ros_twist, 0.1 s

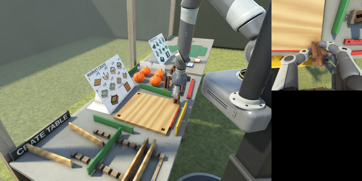R 479 104 90, 11 -5 -99, 79 -60 12, 31, tips 0 -26 176, 30 15 176, 0 28 179, -30 15 176. Base. Camera -393 551 677, 85 -16 -51, -19 -98 -2

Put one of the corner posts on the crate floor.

twist: {linear: {x: -0.004, y: 0.004, z: 0.104}, angular: {x: 0.00, y: 0.00, z: 0.00}}
gripper: {position: 0.034}
thumb: {thumb_x: 0.000, thumb_y: -0.014, thumb_z: 0.003}
index: {index_x: 0.000, index_y: 0.020, index_z: 0.000}
middle: {middle_x: 0.000, middle_y: 0.017, middle_z: 0.004}
ring: {ring_x: 0.000, ring_y: 0.010, ring_z: 0.000}
cmd_vel: {linear: {x: 0.000, y: 0.000}, angular: {z: 0.00}}
